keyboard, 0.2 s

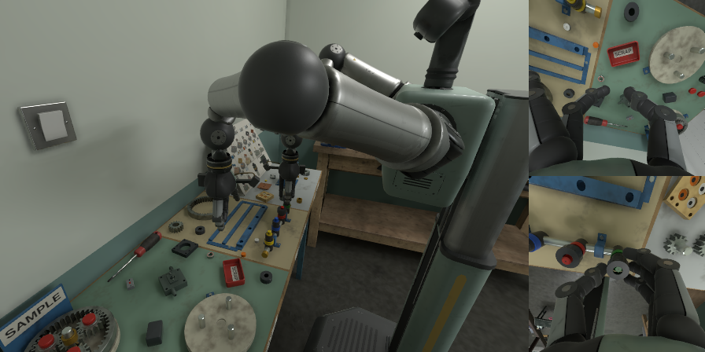R 100 467 835, 0 100 1, 6 -1 100, 29, tips 0 -23 145, 23 17 146, 0 24 147, -23 17 146. L -100 381 544, 1 100 -1, -6 -1 -100, 20, tips 0 19 145, 23 -102 129, 0 -18 147, -23 -102 129. Base. Camera 553, 1 42 91, 100 -3 0

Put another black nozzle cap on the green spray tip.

R> d1 f2 x15 thumb 0 2 0 index 0 -1 0 middle 0 -1 1 ring 0 -2 0
